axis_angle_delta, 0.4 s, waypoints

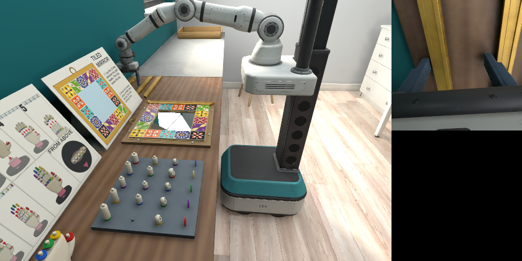R 791 -13 20, -1 -1 -100, -100 0 1, 81. Base. Camera 262 1230 502, 11 -84 -53, -99 -11 -3

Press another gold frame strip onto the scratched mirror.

position: 0.0 0.0 0.0; rotation: 0.25 0.02 0.97 0.5; gripper: 3.1
base: 0.0 0.0 0.0
